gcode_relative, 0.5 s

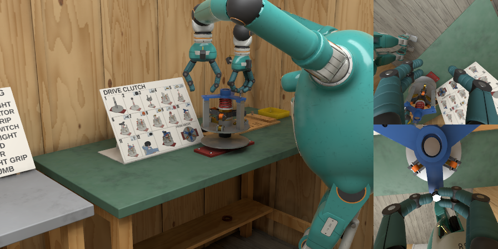R 370 -57 246, 2 -2 -100, -45 -89 1, 8, tips 0 -13 130, 12 12 131, -12 12 131. L 408 239 316, 1 0 -100, 95 33 1, 50, tips 0 34 145, 12 -33 147, -12 -33 146. Base. Camera -167 1655 604, 39 -88 -26, -91 -41 -1

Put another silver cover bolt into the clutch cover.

T1 G91 G1 X-0.1 Y0.1 Z-12.7 A0.0 B0.0 C0.0 S0.0
T2 G91 G1 X0.0 Y0.0 Z0.0 A0.0 B0.0 C0.0 S50.0
